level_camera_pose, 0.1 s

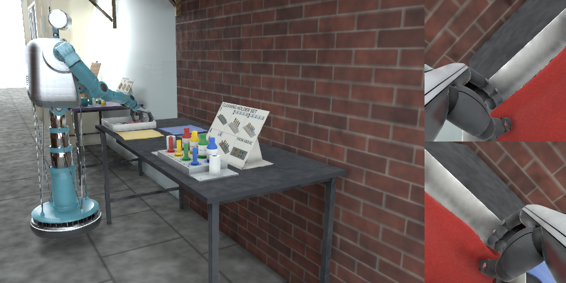R -478 500 2805, 12 99 7, 86 -14 49, 26, tips 15 26 124, 21 67 125, 4 67 125. L -578 500 2979, 12 99 7, -86 14 -49, 26, tips 15 -26 124, 21 -67 125, 4 -68 125. Base. Camera 532, 0 22 98, 100 0 0
R381625951512599507586486549026t500500500i500500500m500500500 L356625995512599507414514451026t500500500i500500500m500500500 B500500500

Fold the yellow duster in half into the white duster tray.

R380624951512599507586486549026 L356624994512599507414514451026
